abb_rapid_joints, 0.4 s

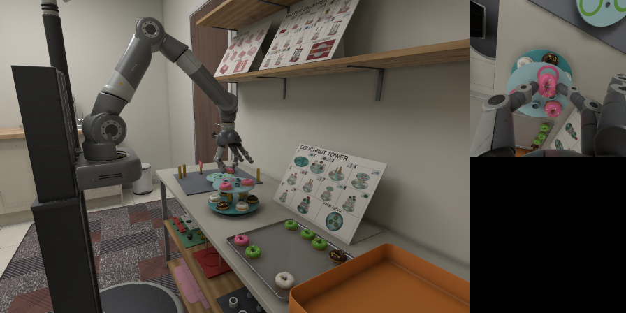R joints -19 25 -27 115 3 50 -47, 538 -35 931, 0 0 -100, 96 28 0, 33, tips 0 -30 175, 30 120 161, 0 26 178, -30 123 158. Torso joints 741. Base. Camera 52 -991 1246, 46 85 -24, 88 -48 0
MoveAbsJ [-19.0,25.0,-27.1,115.1,2.7,50.5,-47.3], vmax, fine, tool0;
g_MoveTo 33.0;
Set_thumb [0.0,-29.9,175.4];
Set_index [30.3,119.7,161.4];
Set_middle [0.0,26.4,178.0];
Set_ring [-30.3,123.3,158.3];
Set_torso [740.7];
Set_base [0.0,0.0,0.0];

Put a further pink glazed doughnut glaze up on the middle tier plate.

MoveAbsJ [-19.1,25.8,-26.6,115.5,3.6,49.2,-46.7], vmax, fine, tool0;
g_MoveTo 31.2;
Set_thumb [0.0,-29.2,175.3];
Set_index [30.3,123.3,158.1];
Set_middle [0.0,24.9,177.4];
Set_ring [-30.3,122.7,158.3];
